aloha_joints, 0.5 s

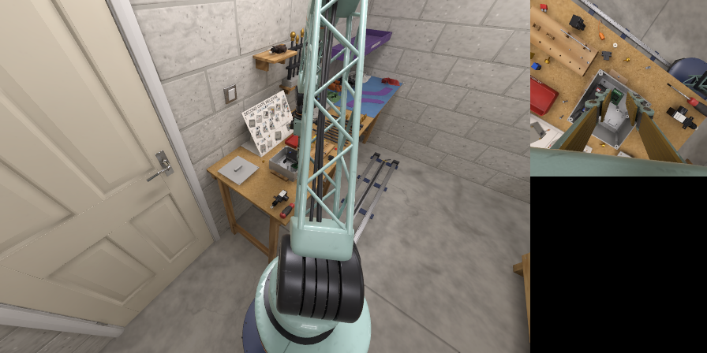R joints 57 44 111 -9 27 -76, 401 -616 946, -7 -2 -100, -45 89 1, 39. Torso joints 223. Base. Head -51 47. Camera 30 149 1652, 43 -53 -73, -77 -63 0
[0.997, 0.767, 1.929, -0.153, 0.473, -1.323, 0.22, 0.223, 0.000, 0.000, 0.000, -0.883, 0.820]

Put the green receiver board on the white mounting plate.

[0.995, 0.770, 1.932, -0.091, 0.445, -1.967, 0.00, 0.223, 0.000, 0.000, 0.000, -0.883, 0.820]
